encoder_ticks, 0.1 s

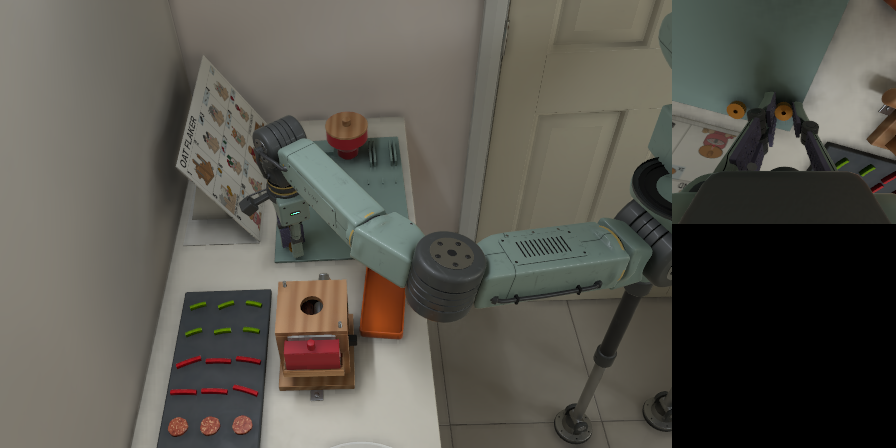R joints -14 100 90 79 80 92 -74, 763 -258 783, 0 0 -100, -17 99 0, 20. Torso joints 530. Camera 781 599 1728, -8 -68 -73, -98 17 -5
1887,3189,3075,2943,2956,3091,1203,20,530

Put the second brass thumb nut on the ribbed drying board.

1885,3186,3077,2945,2957,3088,1201,0,530
